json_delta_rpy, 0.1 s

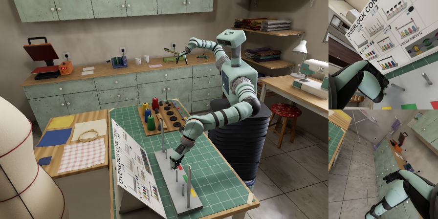R 399 -398 1142, 0 -1 -100, 91 -42 0, 81, tips 13 -10 103, 18 89 104, 3 90 105. L 477 700 977, 0 0 -100, -72 -69 0, 0, tips 18 -37 67, 14 -41 105, 5 -36 63. Base. Camera 488 1316 1607, 5 -88 -48, -100 -3 -4

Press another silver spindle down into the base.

{"left": {"position": {"x": 2.7, "y": -8.4, "z": 0.1}}}
